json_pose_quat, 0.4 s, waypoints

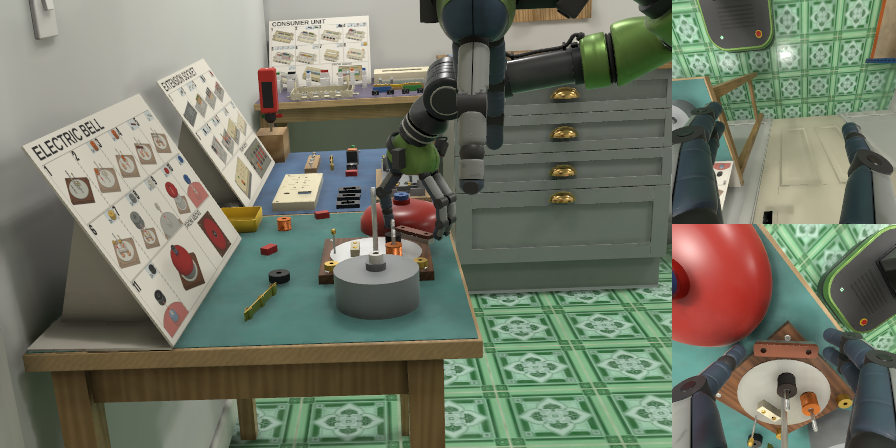R 434 -332 859, -1 0 -100, -79 61 1, 85, tips 0 -52 145, 12 50 146, -12 51 147. L 411 290 1115, 0 0 -100, 17 98 0, 126, tips 0 75 145, 12 -74 147, -12 -74 147. Base. Camera 489 917 1255, 6 -95 -30, -100 -4 -6
{"right": {"position": [0.434, -0.332, 0.859], "rotation": [0.003, 0.441, -0.897, -0.003], "gripper": 0.085, "thumb": [0.000, -0.052, 0.145], "index": [0.012, 0.050, 0.146], "middle": [-0.012, 0.051, 0.147]}, "left": {"position": [0.411, 0.290, 1.115], "rotation": [0.000, 0.087, 0.996, 0.002], "gripper": 0.126, "thumb": [0.000, 0.075, 0.145], "index": [0.012, -0.074, 0.147], "middle": [-0.012, -0.074, 0.147]}, "base": [0.000, 0.000, 0.000]}

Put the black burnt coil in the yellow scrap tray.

{"right": {"position": [0.434, -0.332, 0.869], "gripper": 0.086, "index": [0.012, 0.051, 0.146], "middle": [-0.012, 0.050, 0.147]}, "left": {"rotation": [0.001, 0.082, 0.997, 0.001]}}
